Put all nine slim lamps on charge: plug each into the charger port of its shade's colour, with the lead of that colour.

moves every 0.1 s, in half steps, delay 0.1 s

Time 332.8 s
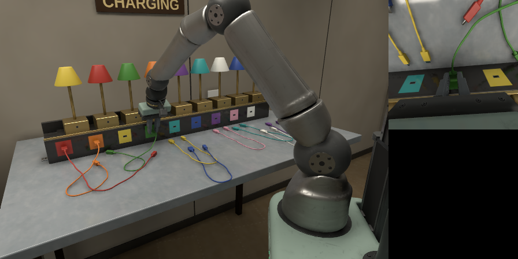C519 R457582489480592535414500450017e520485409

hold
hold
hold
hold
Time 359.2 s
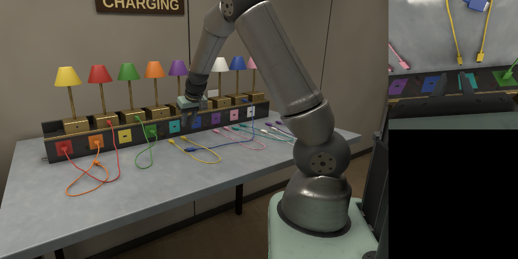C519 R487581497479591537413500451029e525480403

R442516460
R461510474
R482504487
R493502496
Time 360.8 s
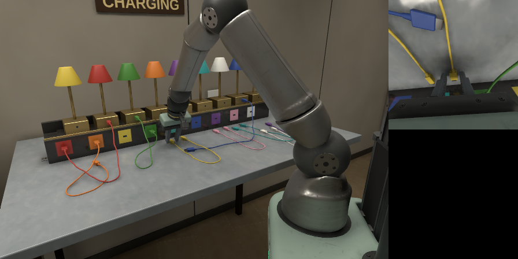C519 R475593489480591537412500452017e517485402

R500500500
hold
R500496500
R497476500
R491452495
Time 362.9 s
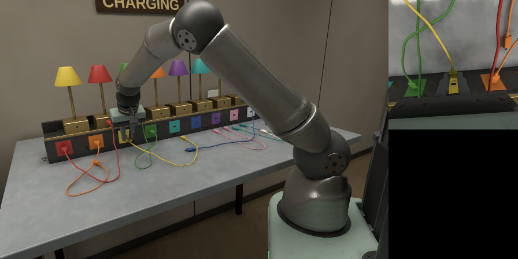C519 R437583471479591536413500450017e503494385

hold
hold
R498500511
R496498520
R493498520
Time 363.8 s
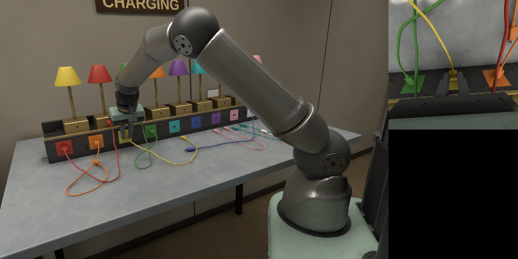C519 R435582475479591536413500450017e501497390

R489502522
R488502519
hold
hold
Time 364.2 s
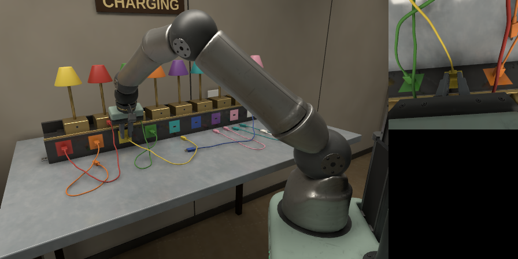C519 R434582476480592535413500450017e500497391

R495502509
R500502503505500504514
hold
R500502500
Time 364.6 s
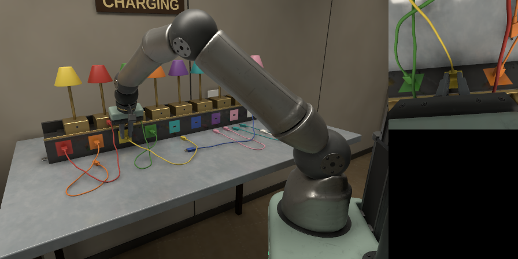C519 R434582476479591536413500450031e501497391

hold
R500496497
R504476493
R506454484500500500493
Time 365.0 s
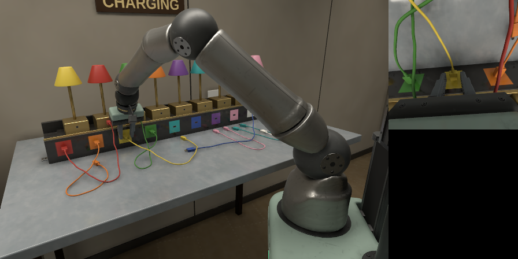C519 R434582476479591536413500450031e502496389

R502428480500498500500e520478477
R490416478500494500500
R469430460500488500500
R454456441500484500500
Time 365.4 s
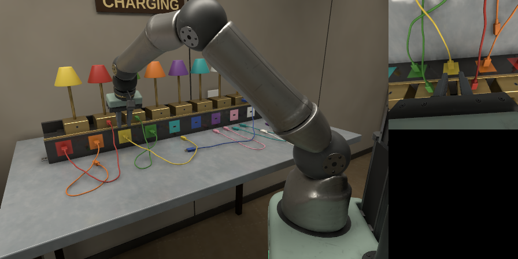C519 R433566471477591536415500447024e506491385

R444486430501480498500
R443510429500480500500
R447540433500482500500
R454560441500482500500
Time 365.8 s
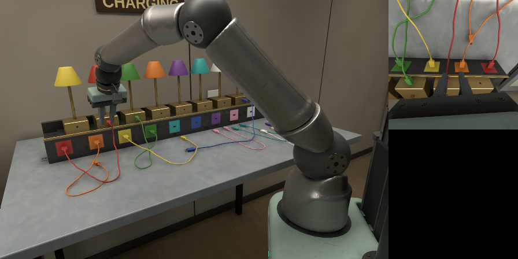C519 R422563458473591533423500437024e506491381

R458570445500484500500
R461568450500486500500
R469554460500488500500
R480538474499492502500
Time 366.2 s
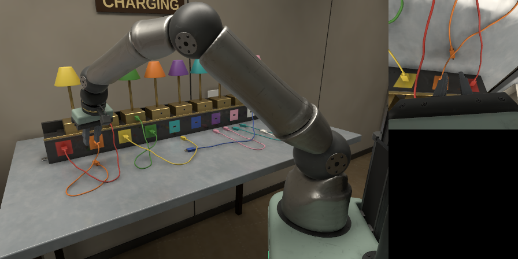C519 R412579444470591529432501427024e500497378

R491518486499496502500
hold
hold
hold
R525502493
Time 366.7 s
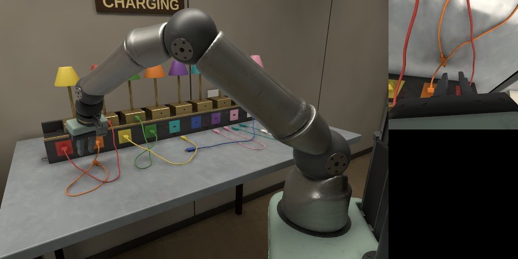C519 R410583441468591528434500425024e499498378

R549502484e528472480
R558500482
R560504483
R555510489500502500500
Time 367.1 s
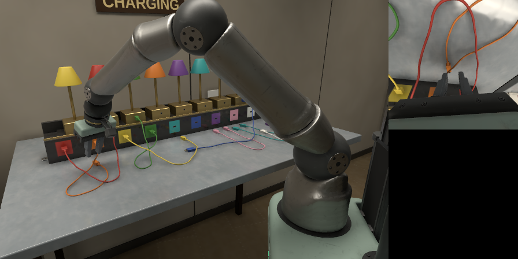C519 R418583439468591528434500425024e505493375

R540516497
R508526512
R478532526
R466526523
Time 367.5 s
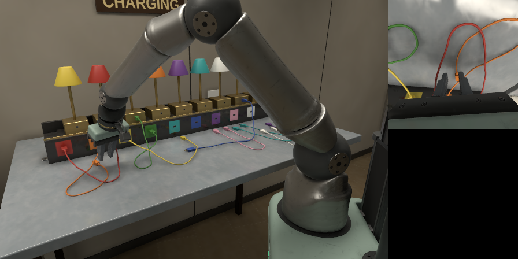C519 R425587439468590528433499426024e506491376

R467512516
R468504512500500500500
R471504512
R481510507
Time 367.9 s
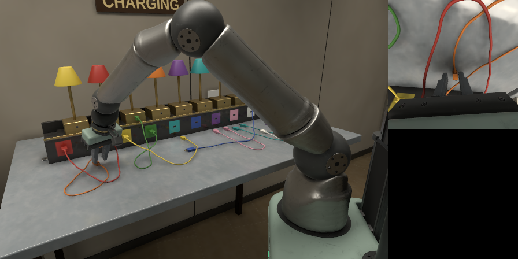C519 R418590443469591528433500426024e501497378

R492516503
R499514502
hold
hold
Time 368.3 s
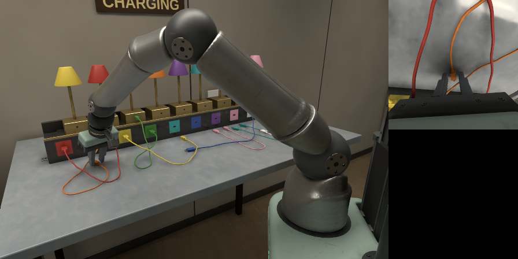C519 R416593444468591528433500426024e499498379

R500500500500500500476
hold
hold
hold
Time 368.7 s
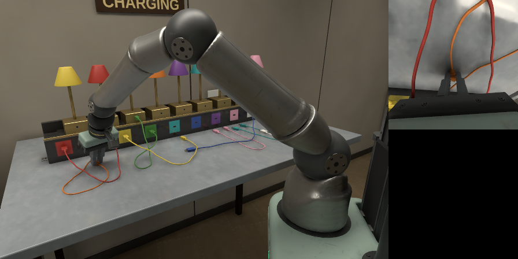C519 R416593444468591528433500426012e499498379

R501500498
R511496496
R522490493
R530488487
R537490482
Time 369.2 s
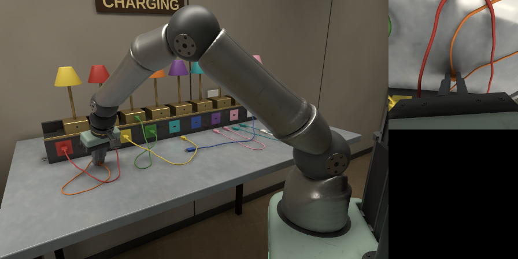C519 R420592443468591528433500426012e503495378

R540474476
R539454471
R530432478
R524418497e543468482
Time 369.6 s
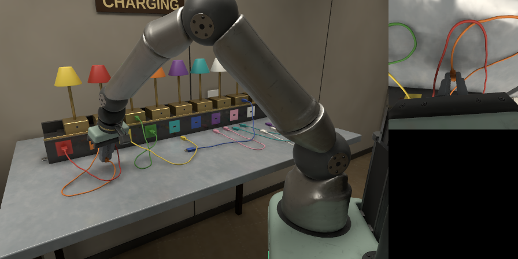C519 R428584437468590528433500426012e512486374

R531420525498506499500e538472496
R543432548500510500500
R554454572501512498500
R562472581501514498500
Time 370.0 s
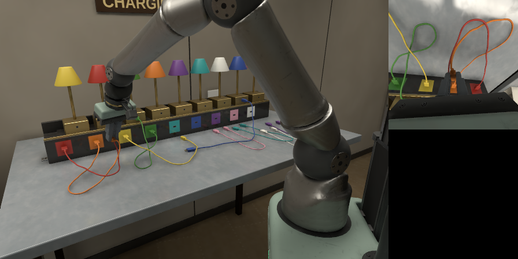C519 R436568444470591530430500429012e520481375

R565484586500514500500
R568490586500514500500
R568492586500516500500
R566494585500516500500
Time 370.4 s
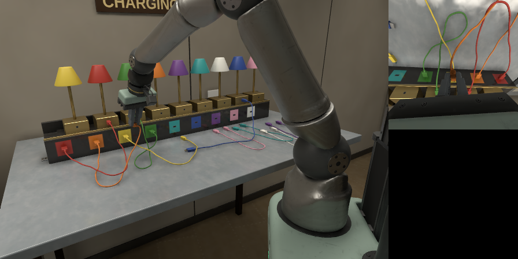C519 R451564463473591533422500437012e524478383

R566500585500516500500
R565506584500514500500
R557508574501512498500e492506530
R545508561501510498500e489508525
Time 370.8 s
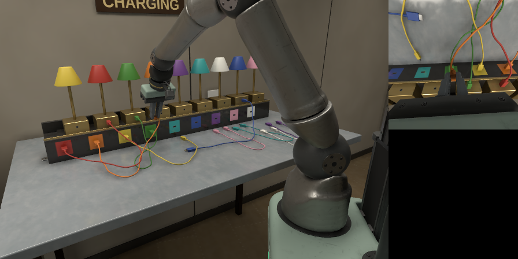C519 R466565482477591535416500446012e524478391

R523508547500506500500e486510525
R505508537
R498506520
hold
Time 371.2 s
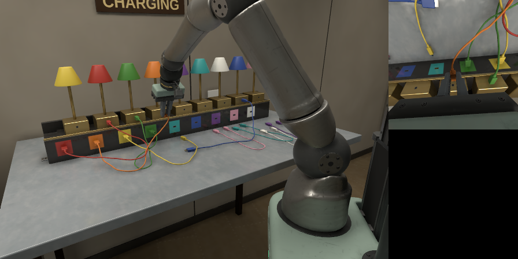C519 R470566491479591536414500450012e521481396

hold
R495498509
R494498519
R493500520
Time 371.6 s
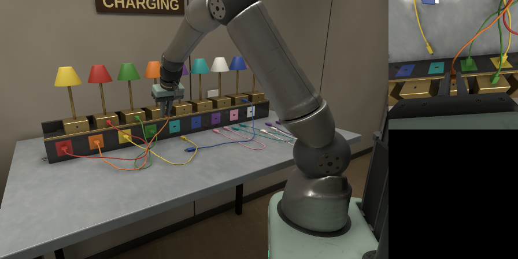C519 R469566492479591536414500450012e521481396

R492500515
R491500513
R491500513
R490500515
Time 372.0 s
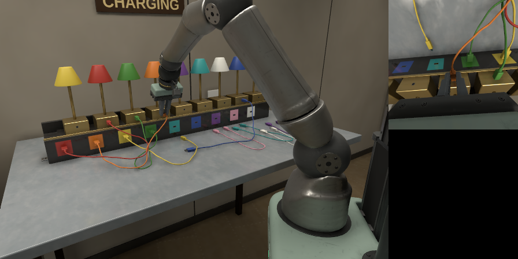C519 R468566496479591536414500450012e518483399

R488500516
hold
R494500510
hold
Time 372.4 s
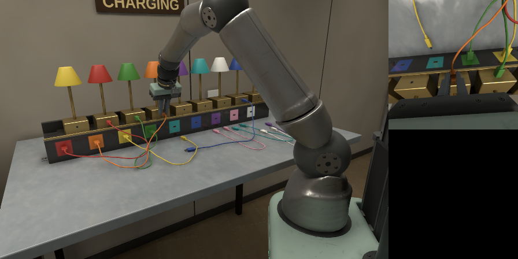C519 R467566497480591535413500450012e517484400

hold
R496500505
R499500502504500501514
hold
R500500500
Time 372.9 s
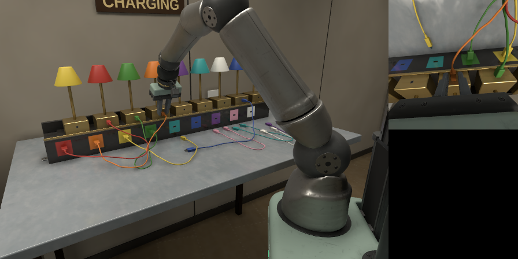C519 R467566498479591537413500450026e517484400

hold
R501498498
R505484494
R515472489
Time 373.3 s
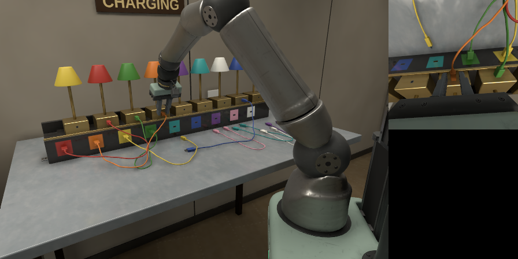C519 R467565497479591537413500450026e519483399

R539484492499498502497
R561512500
R560542505
R546566506
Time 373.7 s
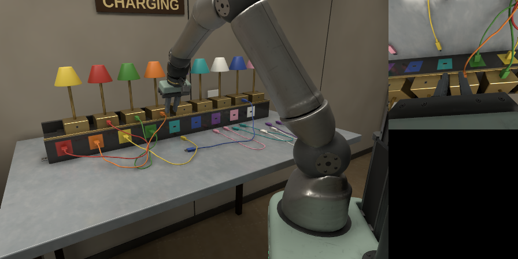C519 R478567496478591536414499449023e525479399

R539574505
R536568505
R527552502501498498500
R519534503
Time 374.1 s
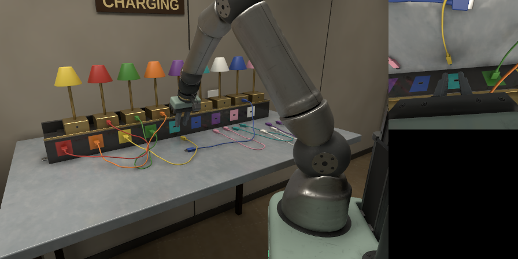C519 R486582497478591536414500449023e525480404

R508516499
R503506500
hold
hold
R500512500500494500500
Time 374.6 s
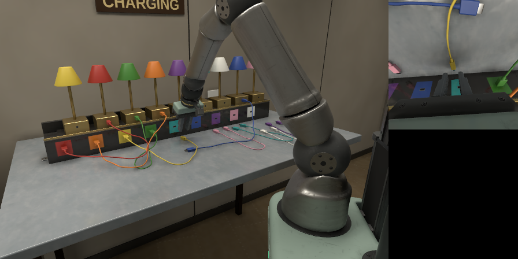C519 R487584497478591537414500449023e526480406

R500524500500488500500
R502528501499488502500
R500528500499492502500e497508519
R500526500500496500500e491510513
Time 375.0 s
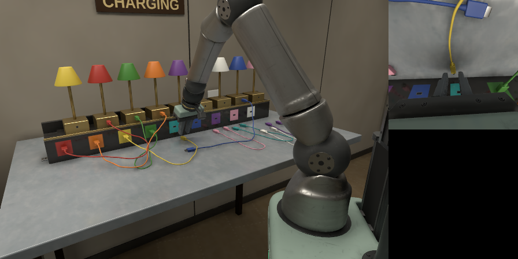C519 R487589498475591534418500442023e526481410

R498524499
R502514501
hold
hold
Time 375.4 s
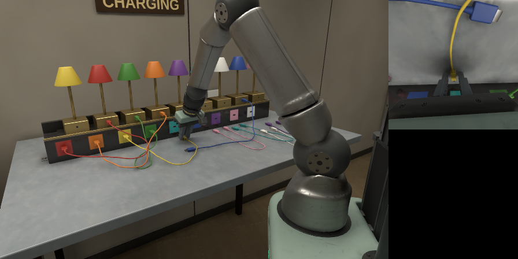C519 R487593498475591534419500441023e525482412

R500500500500500500477
hold
hold
hold
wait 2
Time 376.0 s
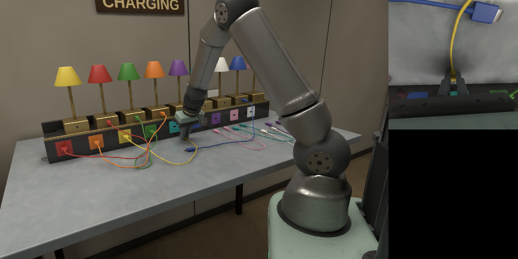C519 R487593498475591534419500441012e525482412

R500496500
R498474499
R494448498
R485426492
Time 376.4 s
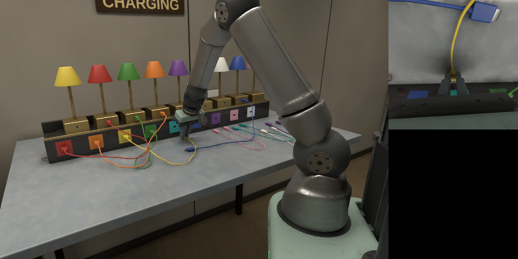C519 R487589497475591534419500441012e527481409

R475410486
R470402482500502500500
R466408481
R448432471500502500500
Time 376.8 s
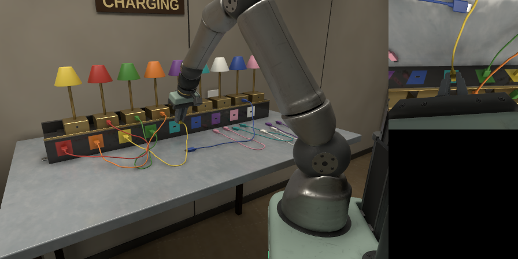C519 R481569494475591534418500442012e530476399

R429456459
R416480453500502500500
R413494450500504500500
R410502448500504500500e450524466
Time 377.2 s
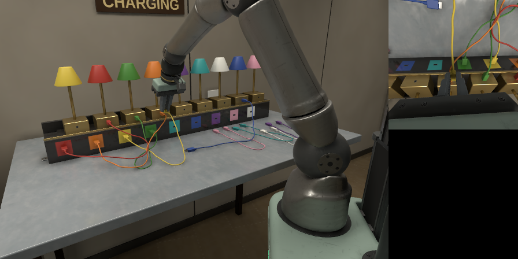C519 R468561487476591535418500443012e527477394

R410502448
R409500449500502500500
R412500449500504500500
R410502448
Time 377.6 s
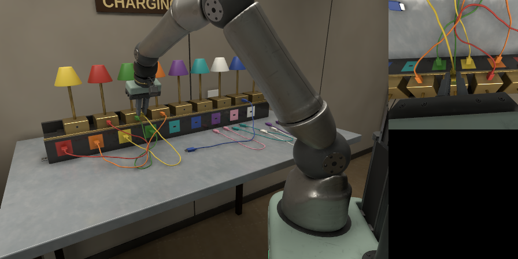C519 R448561475477591535416500445012e516483387

R412500449500502500500
R412500449499504502500
R412504449
R412510449502502501500
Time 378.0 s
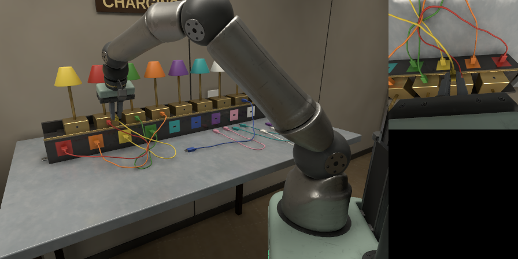C519 R428561464478591536415500448012e506491382

R413516450
R422518455500502500500
R436518467
R452516488
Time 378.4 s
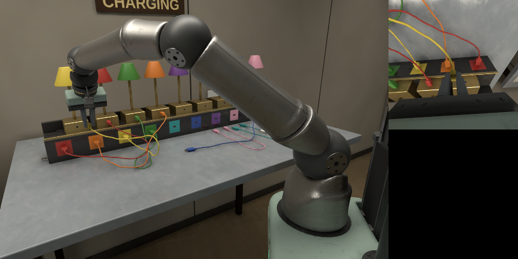C519 R409564453479591536414500449012e496502380

R469514505
R486508509
R496502505
hold
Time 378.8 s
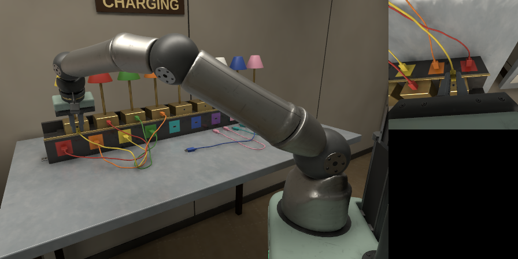C519 R402567452479591536414500449012e491508383

R500500500500502500500
hold
hold
R496498510
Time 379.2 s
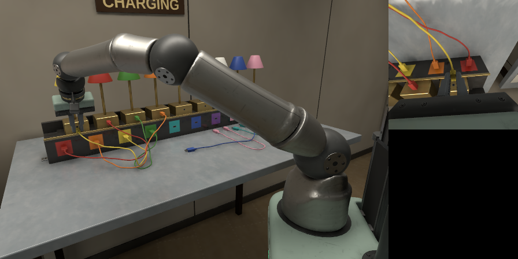C519 R402567452479591536413500450012e491509383

R494498519
R493500520
R492500515
R492500515
